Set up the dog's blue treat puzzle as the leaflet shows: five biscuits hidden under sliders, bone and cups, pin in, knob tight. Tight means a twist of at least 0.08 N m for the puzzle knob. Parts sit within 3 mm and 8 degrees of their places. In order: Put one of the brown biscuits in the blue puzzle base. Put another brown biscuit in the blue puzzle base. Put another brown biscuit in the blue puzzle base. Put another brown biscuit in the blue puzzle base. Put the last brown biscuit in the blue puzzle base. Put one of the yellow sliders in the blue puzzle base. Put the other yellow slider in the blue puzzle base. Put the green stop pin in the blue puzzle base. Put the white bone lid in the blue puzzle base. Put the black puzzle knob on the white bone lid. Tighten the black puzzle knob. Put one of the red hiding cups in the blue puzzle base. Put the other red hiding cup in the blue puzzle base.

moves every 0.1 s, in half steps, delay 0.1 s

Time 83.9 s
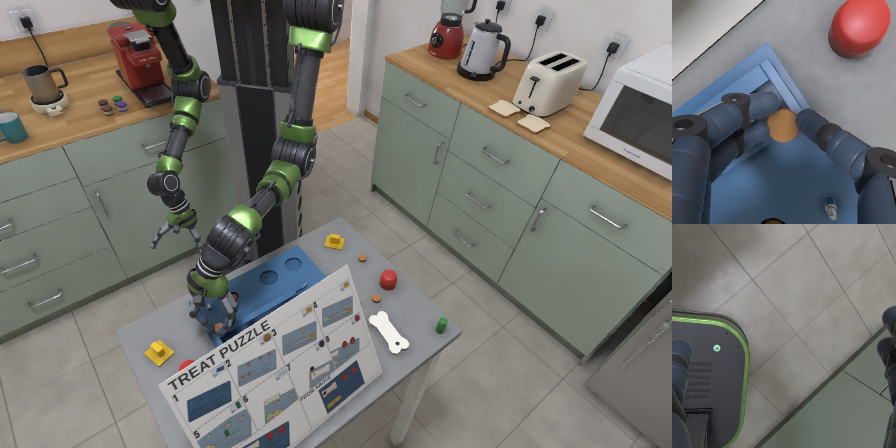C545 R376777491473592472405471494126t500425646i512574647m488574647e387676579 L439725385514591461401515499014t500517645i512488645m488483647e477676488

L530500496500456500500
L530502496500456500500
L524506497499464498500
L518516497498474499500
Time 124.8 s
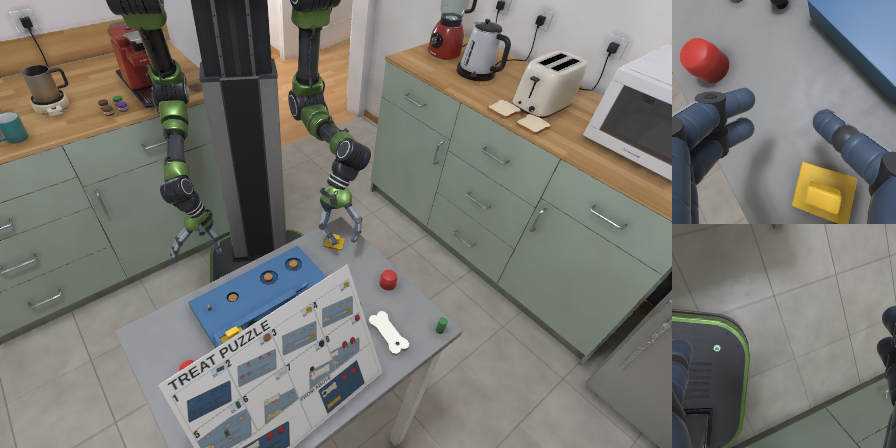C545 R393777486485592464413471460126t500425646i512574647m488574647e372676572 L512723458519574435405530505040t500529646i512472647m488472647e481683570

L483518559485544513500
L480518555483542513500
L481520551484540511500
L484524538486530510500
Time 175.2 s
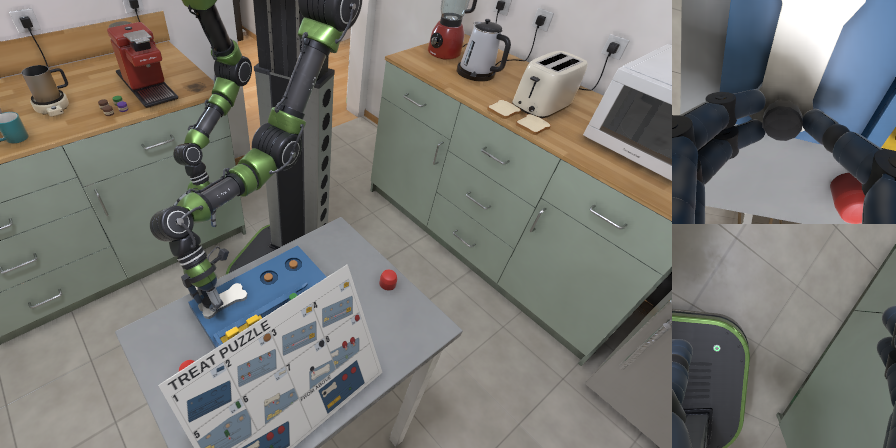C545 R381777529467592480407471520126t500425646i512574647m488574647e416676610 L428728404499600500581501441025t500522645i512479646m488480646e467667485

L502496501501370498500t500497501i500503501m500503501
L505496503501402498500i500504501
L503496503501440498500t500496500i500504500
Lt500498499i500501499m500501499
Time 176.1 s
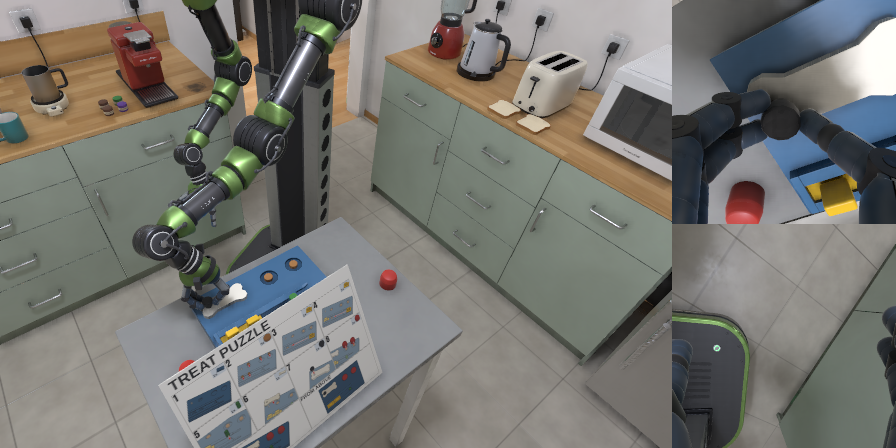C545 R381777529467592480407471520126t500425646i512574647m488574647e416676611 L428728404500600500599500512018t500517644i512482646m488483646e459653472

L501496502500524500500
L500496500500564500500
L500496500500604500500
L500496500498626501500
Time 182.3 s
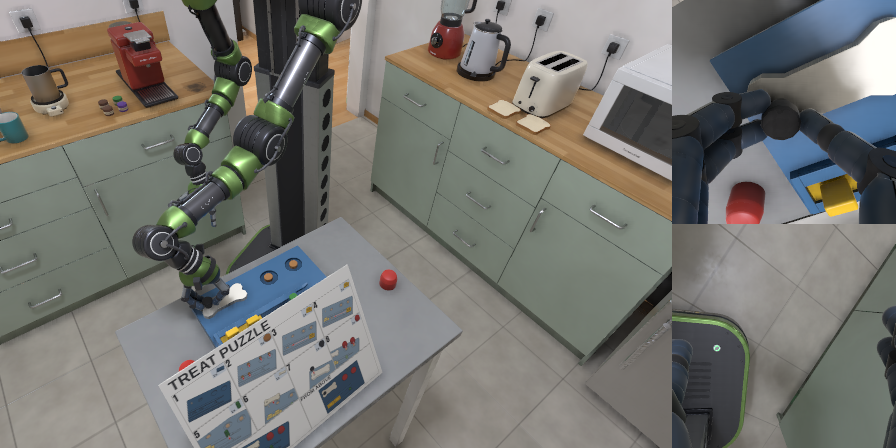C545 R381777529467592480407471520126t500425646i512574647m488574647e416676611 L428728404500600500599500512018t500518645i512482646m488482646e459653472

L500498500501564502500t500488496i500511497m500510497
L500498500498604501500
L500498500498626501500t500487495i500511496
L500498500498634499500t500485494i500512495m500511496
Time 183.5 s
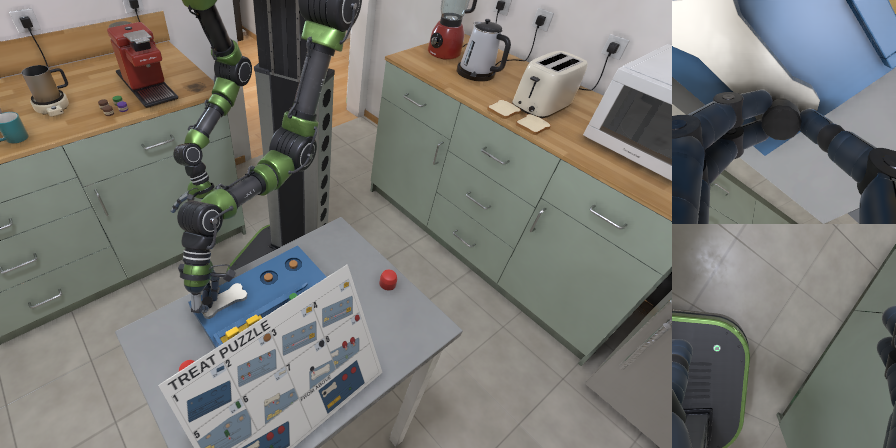C545 R381777529467592480407471520126t500425646i512574647m488574647e416676610 L427728404501600500479500402018t500518645i512483646m488483646e476674494

L502498501501452502500t500503500i500498500m500498500
L502500501502402501500t500503500i500497500m500497500
L501500502500376500500t500502500i500497500
L502498499499366498500
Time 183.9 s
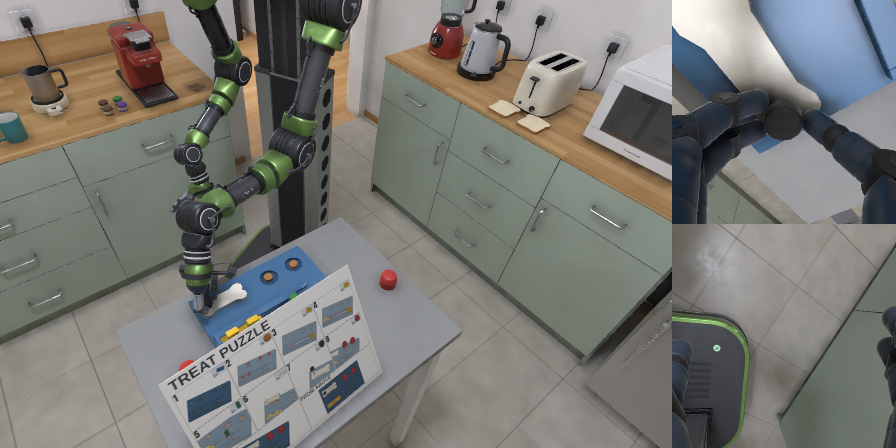C545 R381777530467592480407471521126t500425646i512574647m488574647e416676611 L428728404499600501506501400024t500522645i512480647m488481646e476674494

L502496499498364499500i500498500m500498500
L502496501499364498500t500501500
L503498503499364498500m500498500
L503498503501364498500i500499500
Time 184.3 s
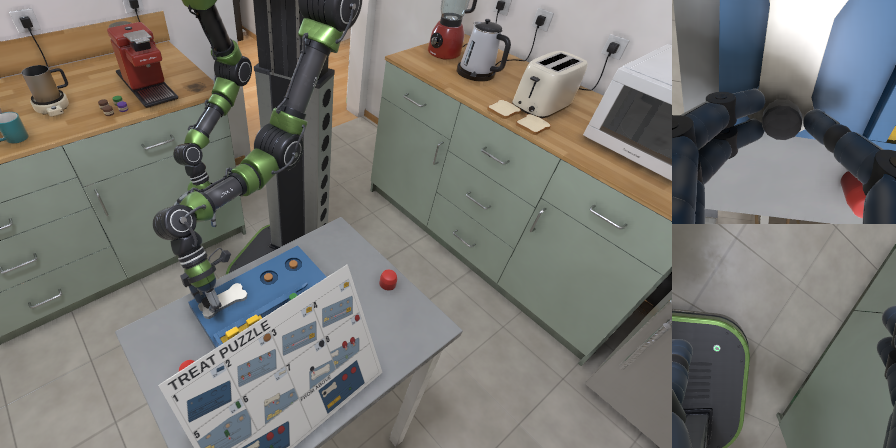C545 R381777529467592480407471520126t500425646i512574647m488574647e416676611 L428728404499600500581501441027t500523645i512478647m488478646e465666484

L503496503501364498500
L503496503501384498500t500496500i500505500m500505500
L503496503501422498500m500505500
L503496503502458499500i500505500
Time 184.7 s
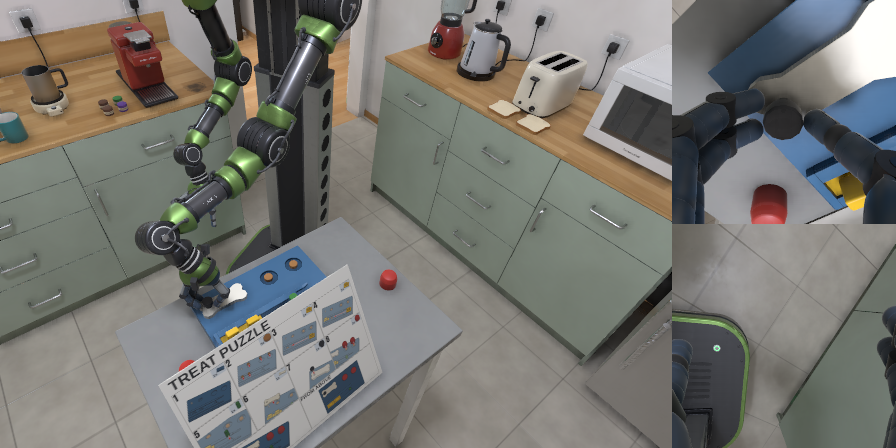C545 R381777529467592480407471520126t500425646i512574647m488574647e416676611 L428728404500600499600500501025t500521645i512480647m488480647e460656475

Lt500496500i500504500m500504500
Lt500495499i500504499m500503499
Lt500492497i500507497m500506498
Lt500488495i500510496m500510496
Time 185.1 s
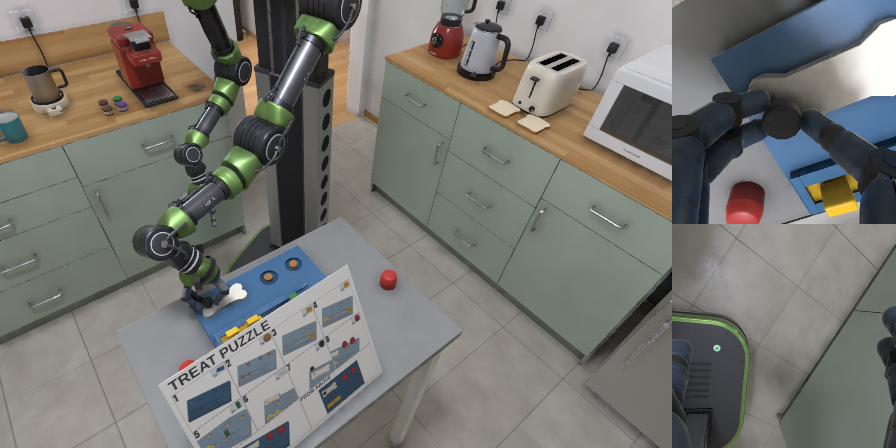C545 R381777529467592480407471520126t500425646i512574647m488574647e416676611 L428728404500600500599500513020t500519645i512482647m488482647e459653472

Lt500489495m500509496
L501496502500508500500t500488495i500511496m500511496
L501498502498544501500m500510497
L500498500498586501500t500488496
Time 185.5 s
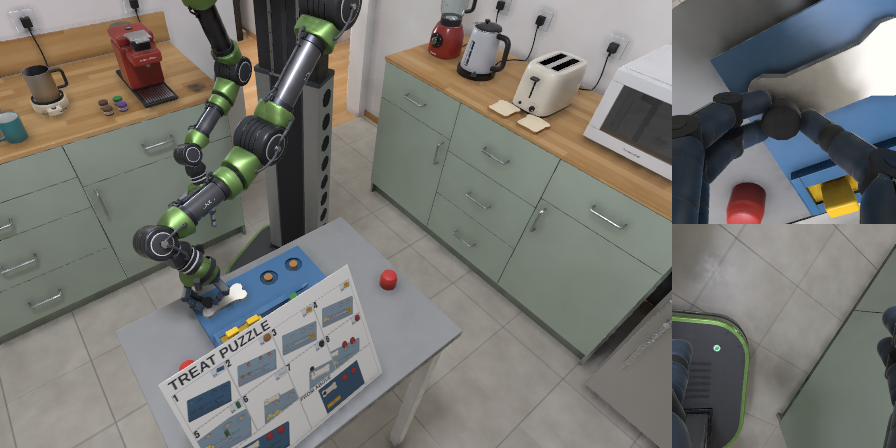C545 R381777529467592480407471520126t500425646i512574647m488574647e416676611 L428728404500600500599500510018t500518644i512483646m488483646e459653472

L500496500498618501500
L500496500499630498500t500487495i500512496
L500496500498634499500t500485494i500513495m500511496
L500498500498636499500t500483493i500514495m500513495
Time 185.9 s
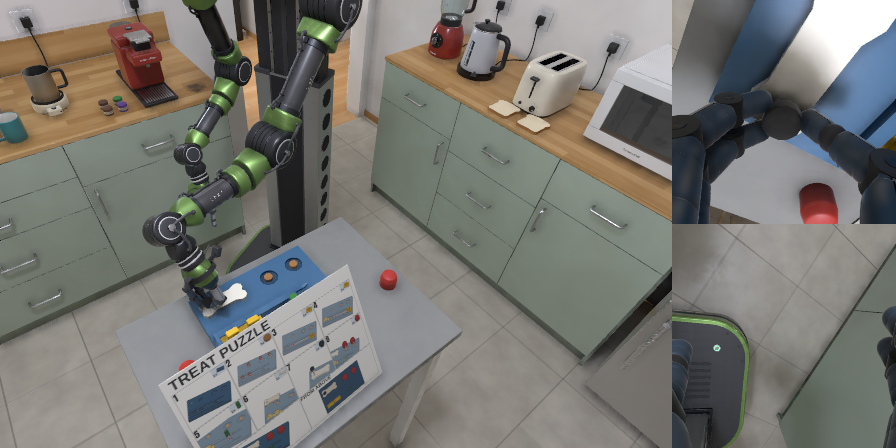C545 R381777530467592480407471520126t500425646i512574647m488574647e416676611 L428728404499600501585501448018t500518645i512483646m488484646e463663481

L501496502498636501500t500482493i500515495
L501496502498636501500
L501496502498634501500m500513495
L501496502496628501500t500486495i500511496m500510497
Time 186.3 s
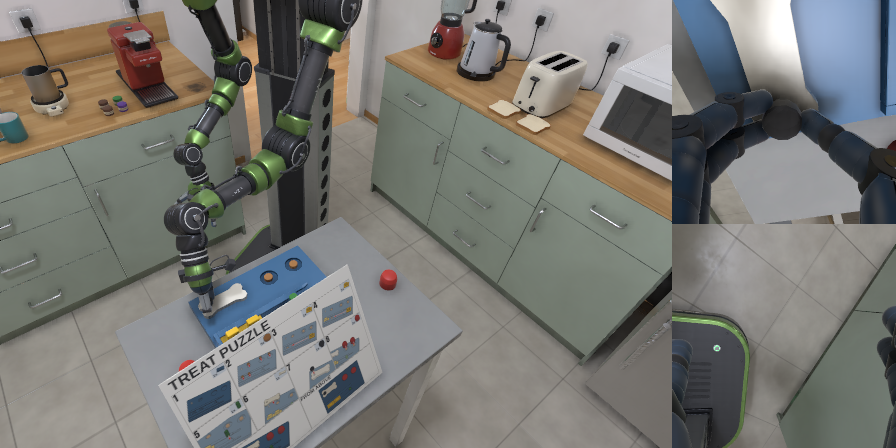C545 R381777529467592480407471520126t500425646i512574647m488574647e416676611 L427728404500600501522501402017t500518645i512484647m488484646e472672491

L500496500496596501500t500495499i500504499m500503499
Lt500501500i500499500m500499500
L502498501498484501500t500502500i500498500m500498500
L502500501501424502500t500504500i500497500m500497500
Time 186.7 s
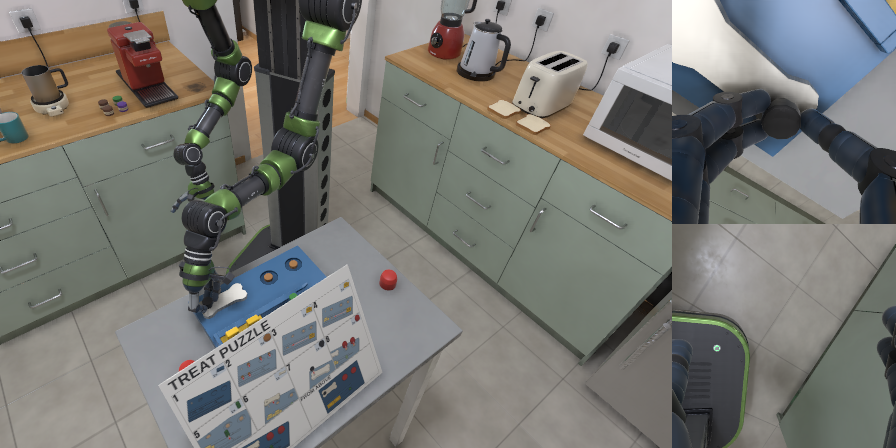C545 R381777530467592480407471521126t500425646i512574647m488574647e416676611 L427728404500600500472500404020t500519645i512482647m488482647e477675495

L502500501501384502500i500498499
L502500501500370500500
L502498501499366498500i500497500m500498500
L502496501499364498500m500498500
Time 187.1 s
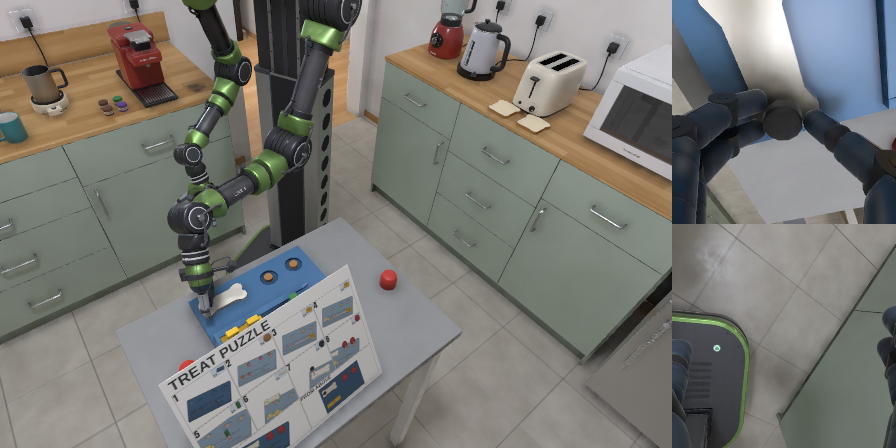C545 R381777529467592480407471520126t500425646i512574647m488574647e416676610 L427728404499600501534501406026t500523645i512480646m488480647e473672492

L502496501499364498500i500498500
L502496501499364498500t500501500
L503498503501364498500m500499500
L503496503501370498500t500497500i500504500m500505500
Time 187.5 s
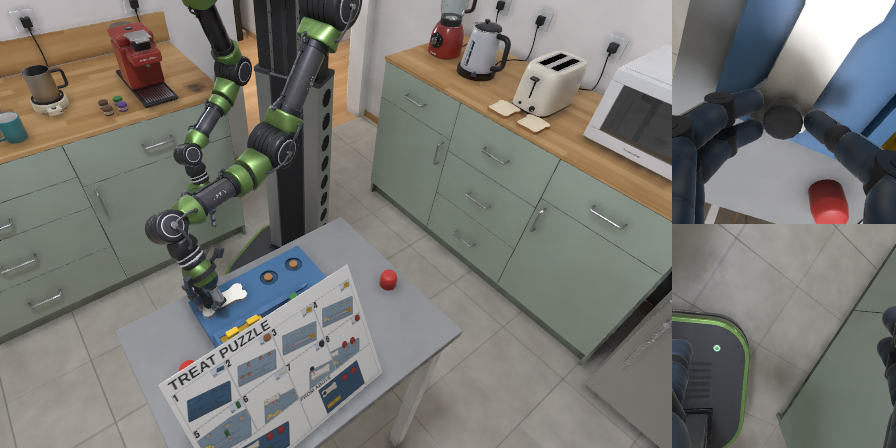C545 R381777529467592480407471520126t500425646i512574647m488574647e416676610 L427728404499600499591501458028t500523645i512478647m488478647e464664483

L505496503501402498500t500496500i500505500
L505496503501440498500m500505500
Lt500496500i500505500m500504500
L503496503502490499500t500497499i500503499m500503499
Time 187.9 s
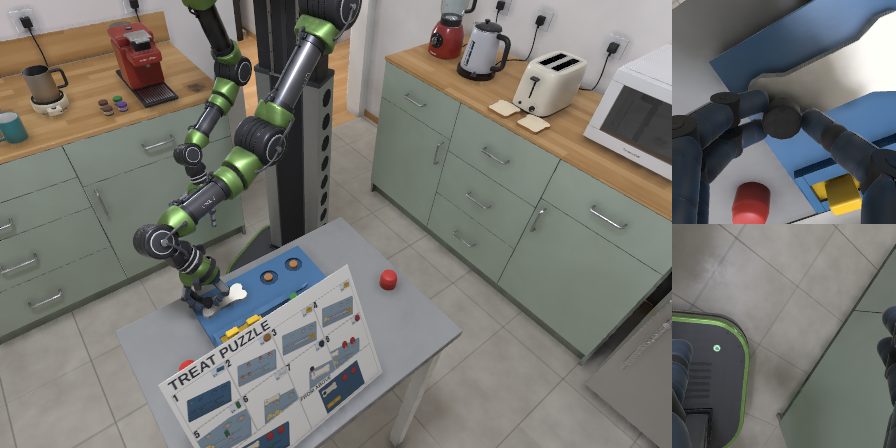C545 R381777529467592480407471520126t500425646i512574647m488574647e416676611 L428728404500600499599500510021t500520645i512481647m488482647e459654473

Lt500490496i500508497m500509497
Lt500484493i500513495m500514494
Lt500483493i500514495m500515494
Li500515494m500516494
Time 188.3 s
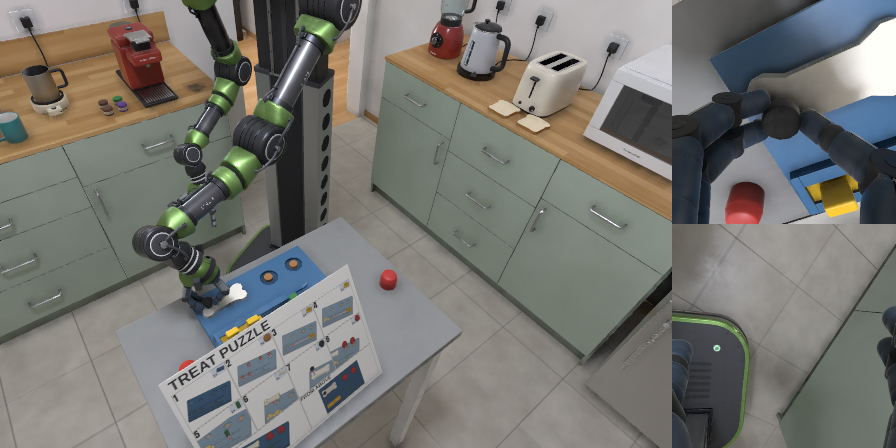C545 R381777529467592480407471520126t500425646i512574647m488574647e416676611 L428728404500600500599500513018t500518644i512482646m488483646e459653471

L501496502499524502500t500486495i500513495m500513495
L501498502499566502500t500490496i500511496m500511496
L501498502498604501500
L501496502499626498500t500489496
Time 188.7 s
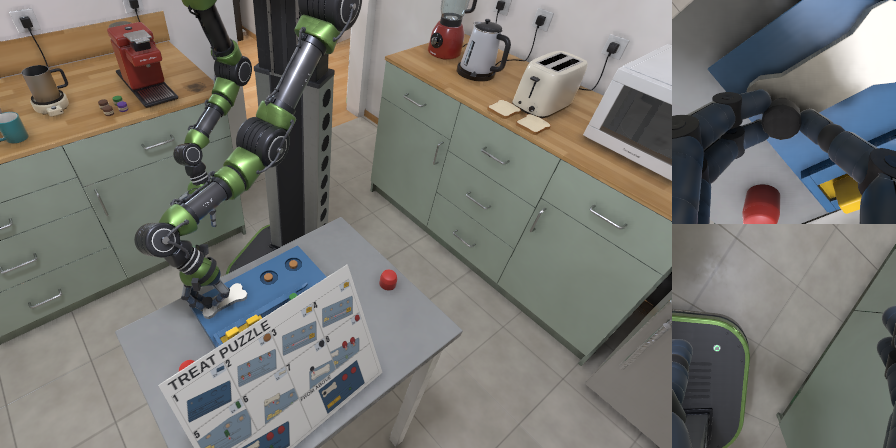C545 R381777529467592480407471520126t500425646i512574647m488574647e416676611 L428728404499600500600501492018t500518644i512483646m488484646e460656474

L501498502499632498500t500488495
L501498502499636498500t500486495i500512496m500512496
L501496502498636501500t500484494i500514495m500514495
L501496502498636501500t500483494
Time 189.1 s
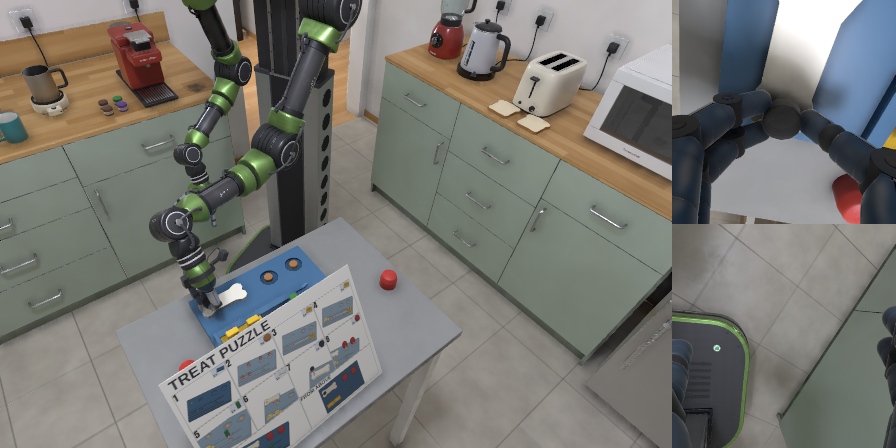C545 R381777529467592480407471520126t500425646i512574647m488574647e416676611 L427728404500600501566501425017t500518644i512483646m488484646e466666485

L501496502496636501500t500483493
L501498502496636501500
L502496501497614503500t500491497i500507498m500507498
L502496499497578503500t500499500i500500501m500499500
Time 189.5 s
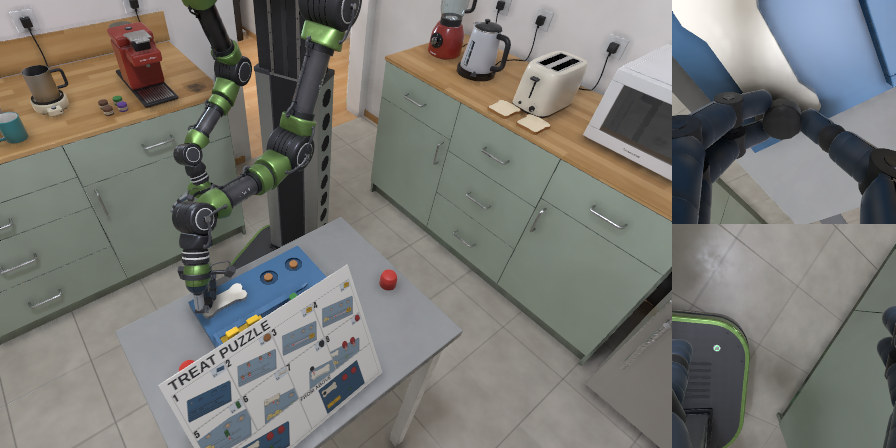C545 R381777529467592480407471520126t500425646i512574647m488574647e416676611 L427728404501600501493501400017t500518644i512483646m488485646e475673493

L502498499499518502500t500502500i500499500m500498500
L502498501500452500500t500503500i500498500m500498500
L502500501500402500500t500503500i500498499m500498500
L502500501500376500500
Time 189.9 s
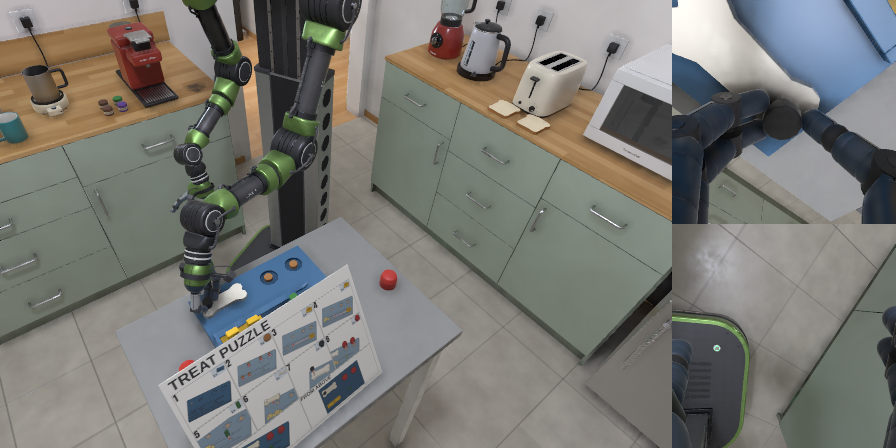C545 R381777530467592480407471521126t500425646i512574647m488574647e416676611 L427728404500600501488501401023t500521645i512481647m488482647e477675494

L502498499498368501500
L500496500498364501500i500498500m500497500
L501496502499364498500i500498500
L501496502499364498500
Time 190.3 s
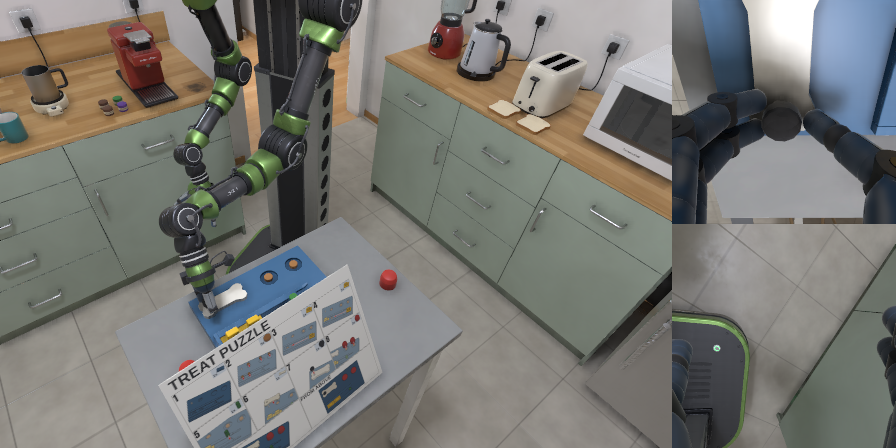C545 R381777529467592480407471520126t500425646i512574647m488574647e416676610 L428728404499600500560501420026t500522645i512479646m488479647e470670489

L502498501501364498500t500501500
L502498501502364499500i500499500
L505496503501384498500t500496500i500504500m500506499
L505494503501422498500t500496500
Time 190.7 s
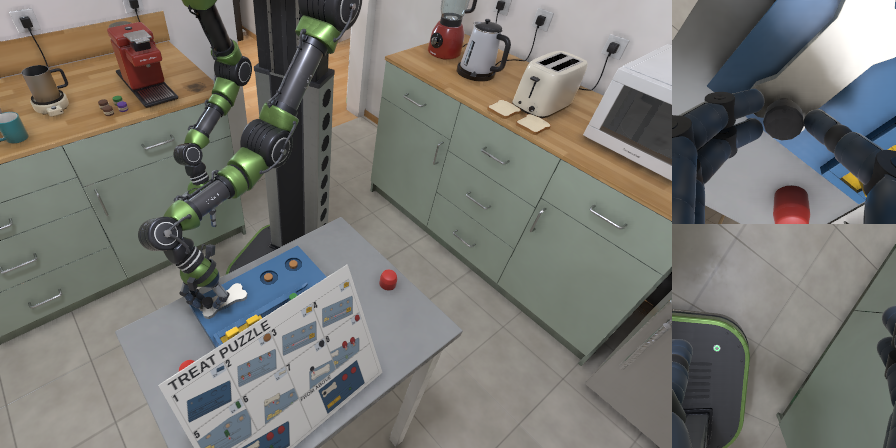C545 R381777529467592480407471520126t500425646i512574647m488574647e416676611 L427728404499600500599501486028t500523645i512478646m488478647e461659478

L503496503501458498500i500504500
Lt500496500i500504500m500503500
Lt500494498i500504499m500504499
Lt500488495i500510496m500510496
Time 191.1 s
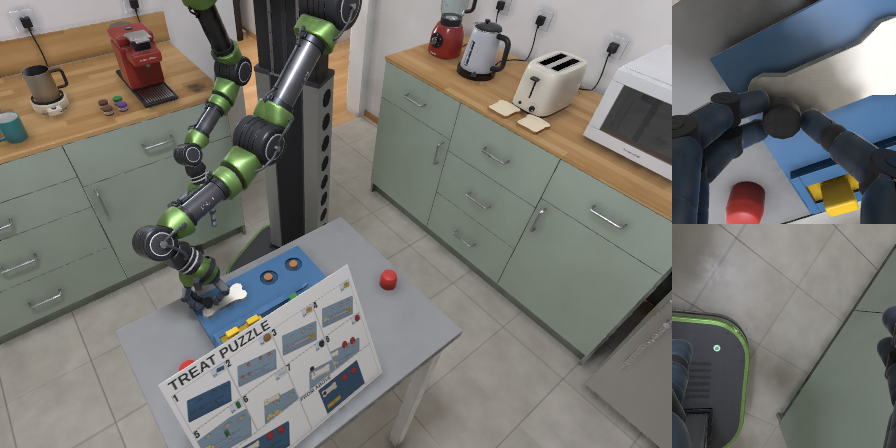C545 R381777529467592480407471520126t500425646i512574647m488574647e416676611 L428728404500600500599500513020t500519645i512481647m488482647e458653471

Lt500483492i500514494m500514494
hold
L501496502501508502500t500483493i500514495m500514495
L501496502499544502500
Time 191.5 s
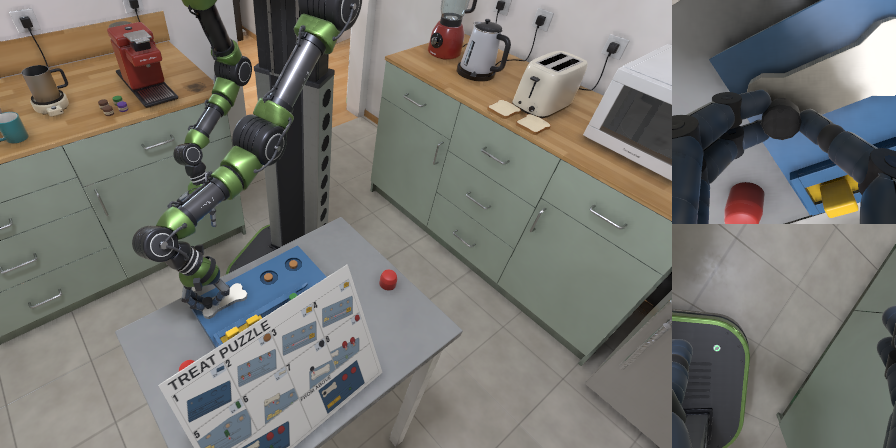C545 R381777529467592480407471520126t500425646i512574647m488574647e416676611 L428728404500600500599500513017t500517644i512483646m488484646e458652471

L501496502498586501500
L501496502498618501500
L501496502499632498500
L501496502499636498500
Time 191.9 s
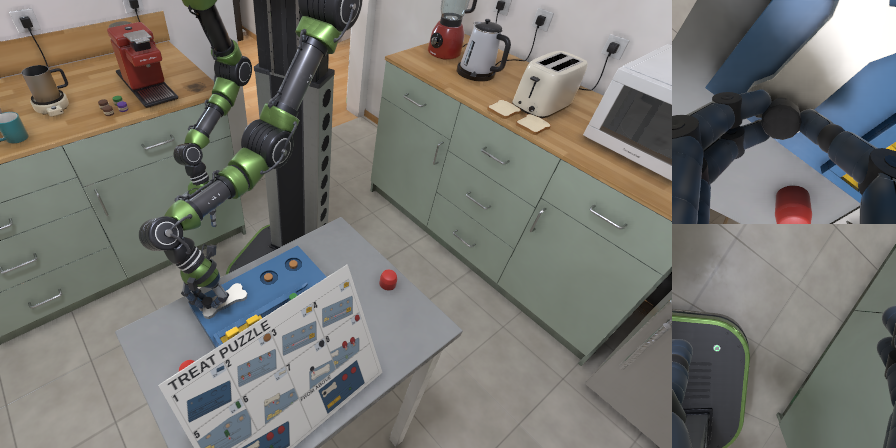C545 R381777529467592480407471520126t500425646i512574647m488574647e416676611 L428728404499600500594501465017t500517644i512483646m488484646e462660478

L501496502498636499500
L501496502498636501500
L501496502498636501500
L501496504496636501500
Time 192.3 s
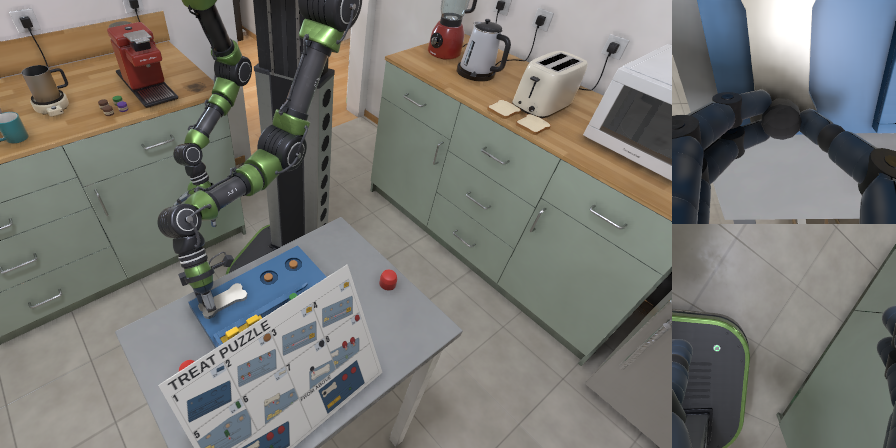C545 R381777529467592480407471520126t500425646i512574647m488574647e416676611 L427728404500600502541501409017t500518644i512483646m488484646e470670489

L501496502496630501500t500487495i500510496m500510496
L502496501496598501500t500496499i500503499m500503499
Lt500501500i500499500m500499500
L502498501499484502500t500502500i500498500m500498500
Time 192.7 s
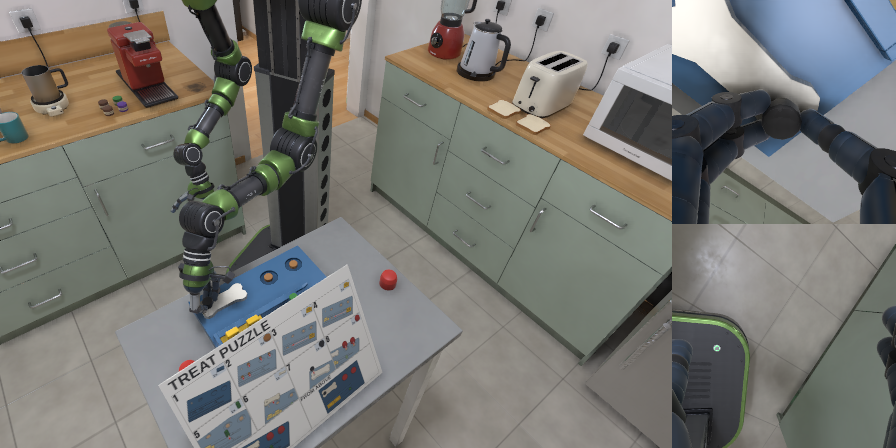C545 R381777529467592480407471521126t500425646i512574647m488574647e416676611 L427728404501600500475500403019t500518645i512482646m488483646e477674494

L502498501501424502500t500503500i500497500m500498500
L502498501501384502500i500498500m500498500
L502498501500370500500
L502498499498366499500
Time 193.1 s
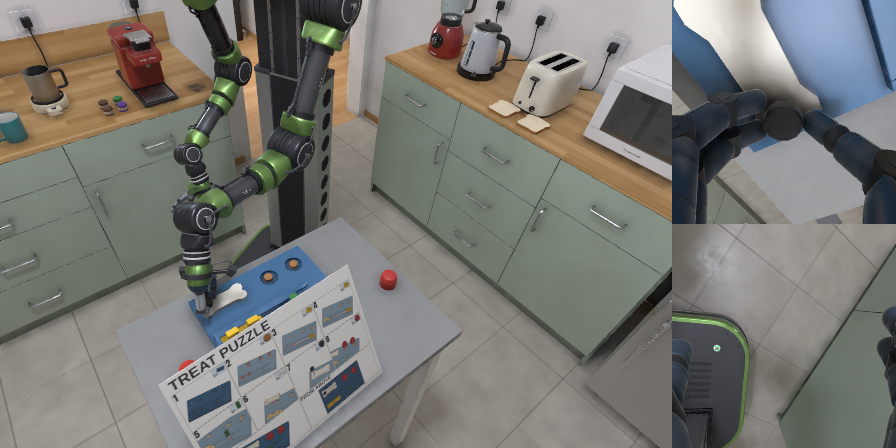C545 R381777529467592480407471520126t500425646i512574647m488574647e416676610 L428728404499600501525501403025t500522645i512479646m488481646e473672492

L502498499499364498500i500499500m500498500
L501498502499364498500m500498500
L502496501499364498500t500501500i500499500m500498500
L503496503501364498500t500501501i500499500m500498500
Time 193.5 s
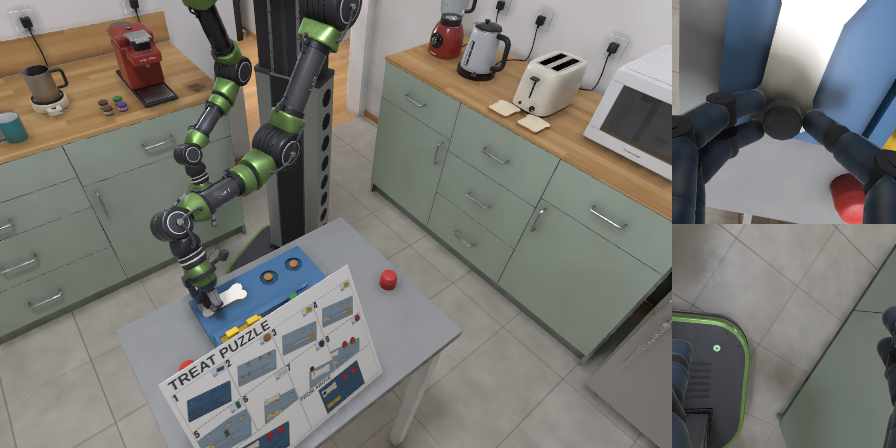C545 R381777529467592480407471520126t500425646i512574647m488574647e416676610 L428728404499600500581501441026t500522645i512479646m488479646e467667485

L503496503501372498500t500498501i500504500m500504500
L505496503501404498500t500497500
L503496503501440498500t500495500
Lt500499500i500501500m500501500
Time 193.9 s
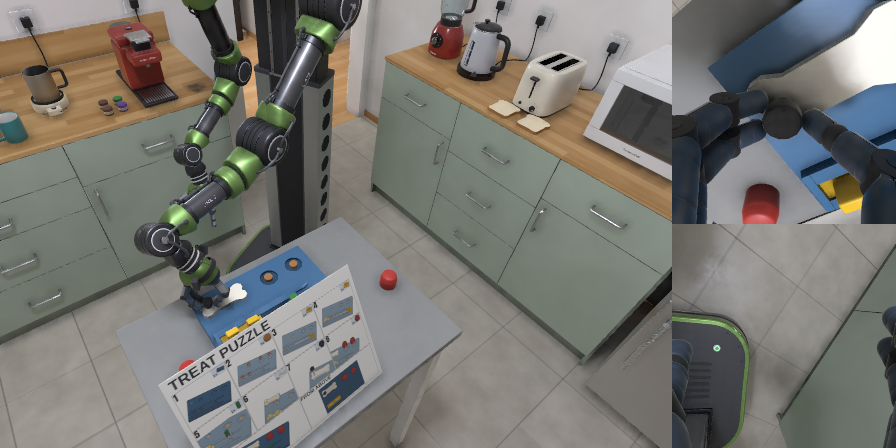C545 R381777529467592480407471520126t500425646i512574647m488574647e416676611 L428728404500600499600500505022t500520645i512481646m488482646e460655474

Lt500493498i500505499m500504499
Lt500487495i500509497m500509497
Lt500484493i500512495m500512495
hold
Lt500485494i500513496m500513496
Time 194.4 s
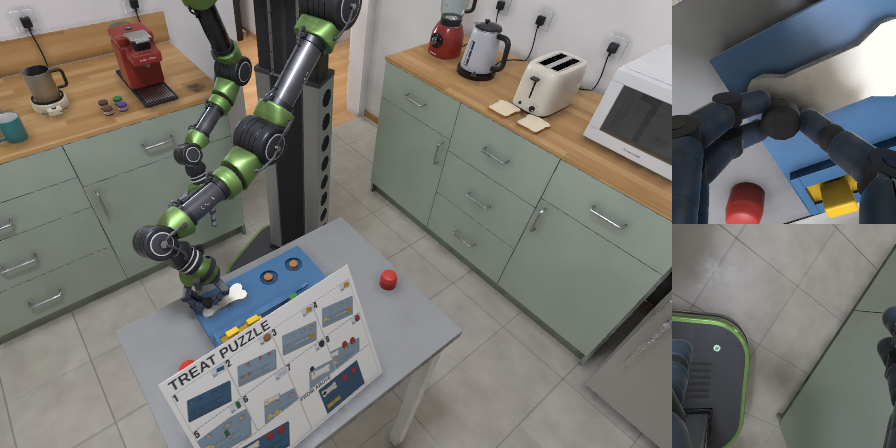C545 R381777529467592480407471520126t500425646i512574647m488574647e416676611 L428728404500600500599500512017t500517644i512483646m488483646e459653471

Lt500488496i500510497m500510497
hold
L501496502
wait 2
L501496502501542502500
L500496500501586502500
L500496500498620501500t500486495
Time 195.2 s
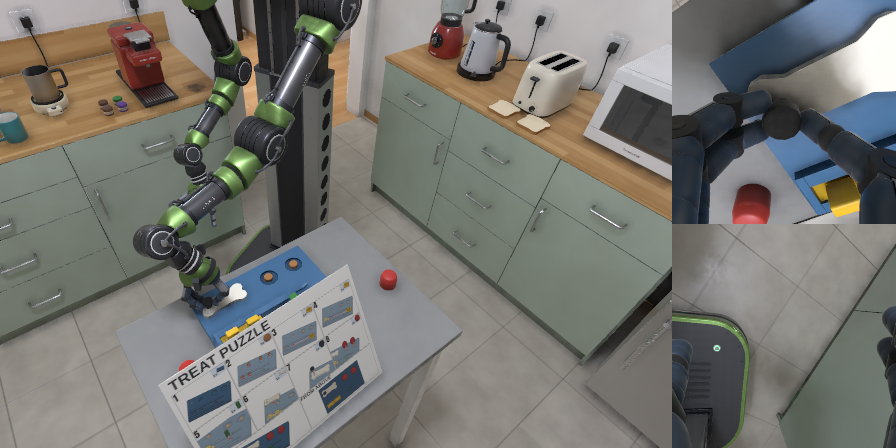C545 R381777529467592480407471520126t500425646i512574647m488574647e416676611 L428728404500600501600500501018t500518645i512483646m488484646e459654472

L500496500498632499500t500485494i500512496m500511496
L500496500498636499500t500483493i500513495m500513495
L500496500498638499500t500482492i500514495
L499496502498636501500
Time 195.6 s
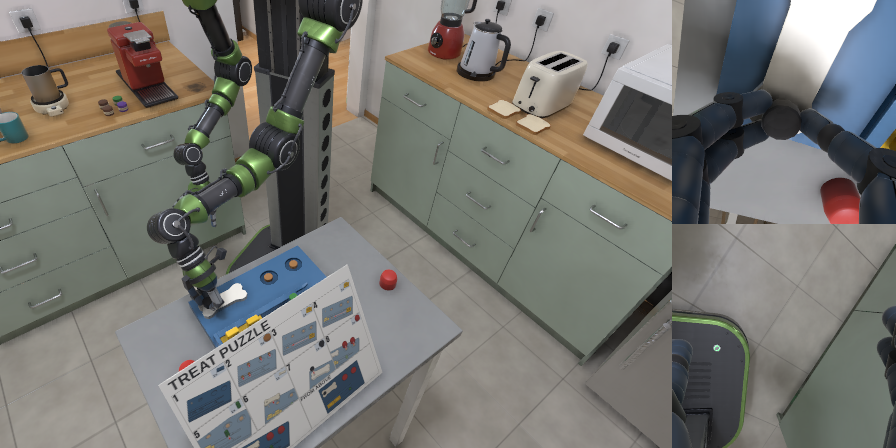C545 R381777529467592480407471520126t500425646i512574647m488574647e416676611 L428728404500600501573501432017t500518645i512483646m488484646e465665484

L499496502498636501500
L499496502498636501500
L499494502496630501500t500487495i500510496m500510496
L501494502497598503500t500495499i500503499m500503499
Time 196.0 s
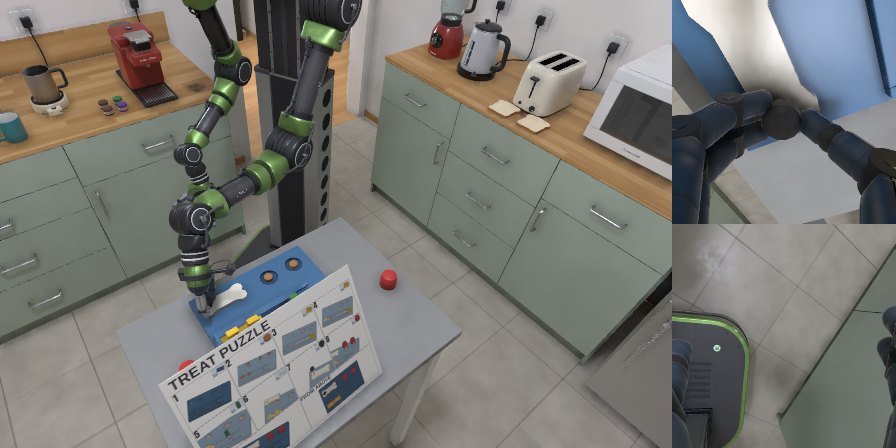C545 R381777529467592480407471520126t500425646i512574647m488574647e416676611 L427728404501600502503502400017t500518645i512484646m488484646e474673492

L501496502497554503500t500501500i500499500m500499500
L501496502499484502500t500502500i500498500m500498500
L501498502501424502500t500503500i500497500m500497500
L501498502500386500500
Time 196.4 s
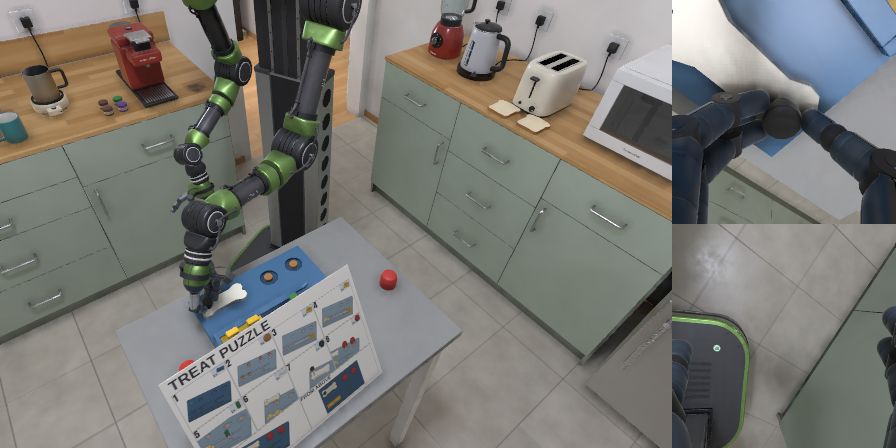C545 R381777530467592480407471521126t500425646i512574647m488574647e416676611 L427728404500600500481500402022t500520645i512482647m488482646e477675495

L502498501500370500500t500502500
L502498499498366499500
L502498499498364499500
L502498501499364498500i500499500m500499500
